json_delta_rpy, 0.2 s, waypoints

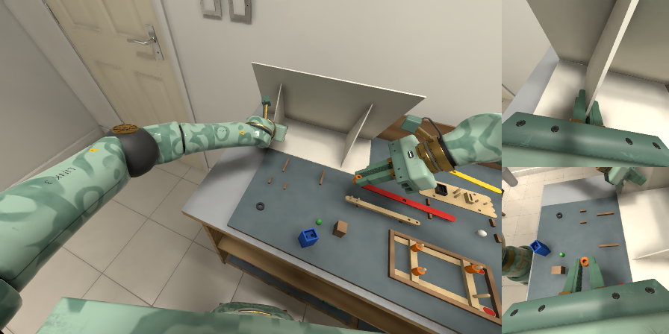R 431 -236 134, 12 61 -78, 98 -18 0, 14. L 691 -33 57, 79 -27 -55, -33 -94 0, 3. Base. Camera 143 7 512, 62 6 -78, 9 -100 0

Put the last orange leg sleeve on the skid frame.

{"right": {"position": {"x": 0.2, "y": -0.2, "z": -0.1}, "rotation": {"roll": 0.1, "pitch": 0.1, "yaw": -0.6}, "grip": 0.00}, "left": {"position": {"x": -22.6, "y": -64.3, "z": -0.7}, "rotation": {"roll": 0.0, "pitch": -0.6, "yaw": -0.2}, "grip": 0.00}, "base": {"forward": 0.2, "left": 0.4, "turn_left": 0.0}}
